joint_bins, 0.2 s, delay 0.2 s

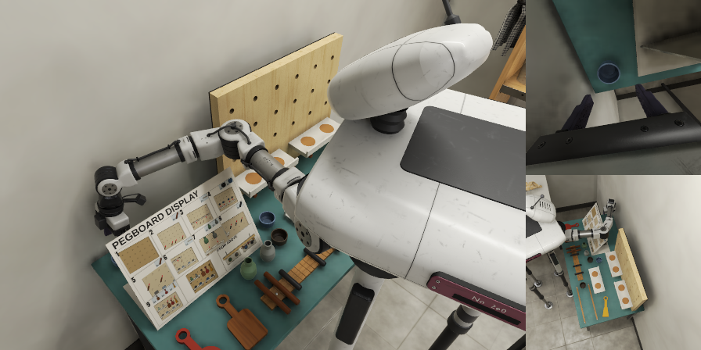R joints 31 91 -99 85 97 -70 -22, 820 147 868, 5 19 -98, -96 28 0, 76. Torso joints 659. Base. Camera 110 525 1801, 34 -63 -70, -88 -48 1

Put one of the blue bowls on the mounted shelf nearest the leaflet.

127 126 127 127 126 129 128 176 128 128 128 128
